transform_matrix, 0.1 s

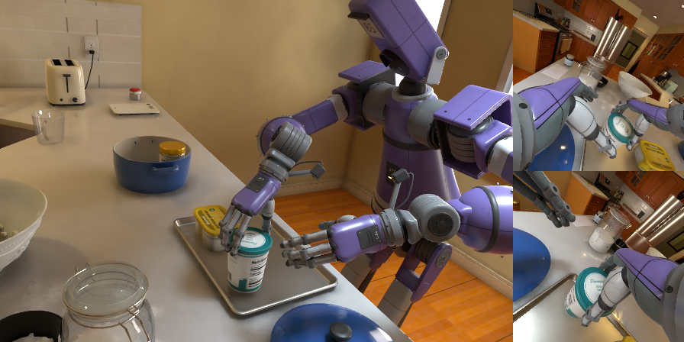R 580 130 128, 5 2 -100, 94 34 5, 92, tips 15 -9 124, 21 99 126, 4 99 125, -12 93 122. L 525 239 193, 29 -81 -50, -94 -34 0, 96, tips 15 12 123, 21 -106 124, 4 -106 125, -13 -107 122. Camera 954 746 588, -48 -79 -39, -87 47 11
right matrix: -0.340 0.939 0.051 0.580 0.940 0.339 0.019 0.130 0.001 0.054 -0.999 0.128; gripper: 0.092; thumb: 0.015 -0.009 0.124; index: 0.021 0.099 0.126; middle: 0.004 0.099 0.125; ring: -0.012 0.093 0.122
left matrix: 0.174 -0.940 0.294 0.525 -0.469 -0.342 -0.814 0.239 0.866 0.004 -0.501 0.193; gripper: 0.096; thumb: 0.015 0.012 0.123; index: 0.021 -0.106 0.124; middle: 0.004 -0.106 0.125; ring: -0.013 -0.107 0.122

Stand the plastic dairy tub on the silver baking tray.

right matrix: -0.340 0.939 0.051 0.579 0.941 0.339 0.019 0.130 0.001 0.054 -0.999 0.125; gripper: 0.077; thumb: 0.015 0.025 0.127; index: 0.021 0.079 0.128; middle: 0.004 0.083 0.125; ring: -0.012 0.090 0.121
left matrix: 0.175 -0.940 0.294 0.524 -0.469 -0.342 -0.814 0.239 0.866 0.004 -0.501 0.193
